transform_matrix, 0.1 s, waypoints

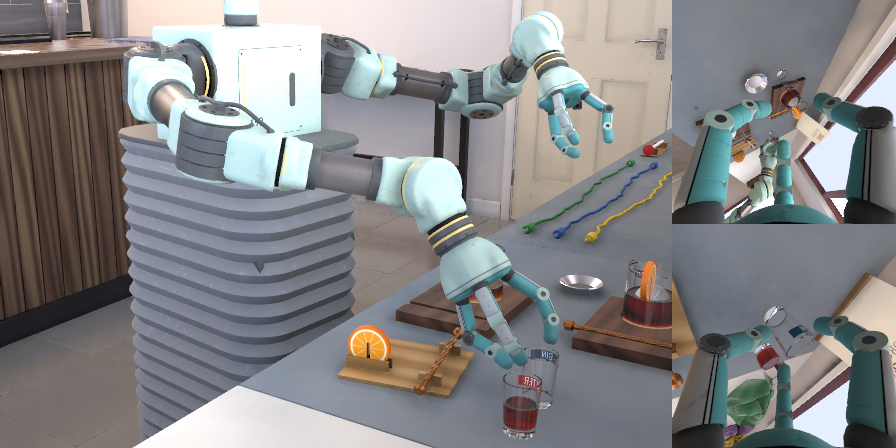R 747 -208 822, 63 1 -78, 78 1 63, 60, tips 0 -25 146, 38 22 146, -39 22 146. L 563 326 989, 58 -28 -77, 68 68 27, 60, tips 0 44 146, 21 -12 147, -38 -23 147. Base. Camera 1202 -1074 1249, -63 72 -27, 75 66 0
right matrix: -0.017 0.777 0.629 0.747 1.000 0.012 0.011 -0.208 0.001 0.630 -0.777 0.822; gripper: 0.060; thumb: 0.000 -0.025 0.146; index: 0.038 0.022 0.146; middle: -0.039 0.022 0.146
left matrix: -0.444 0.683 0.580 0.563 0.682 0.678 -0.275 0.326 -0.581 0.273 -0.767 0.989; gripper: 0.060; thumb: 0.000 0.044 0.146; index: 0.021 -0.012 0.147; middle: -0.038 -0.023 0.147
base: 0.000 0.000 0.000

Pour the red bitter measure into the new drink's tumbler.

right matrix: 0.219 0.758 0.614 0.738 0.976 -0.170 -0.138 -0.229 0.000 0.630 -0.777 0.862; thumb: 0.000 -0.026 0.146; index: 0.038 0.022 0.147; middle: -0.038 0.022 0.147
left matrix: -0.441 0.686 0.579 0.562 0.684 0.674 -0.279 0.327 -0.581 0.273 -0.767 0.989; thumb: 0.000 0.045 0.146; index: 0.022 -0.012 0.147
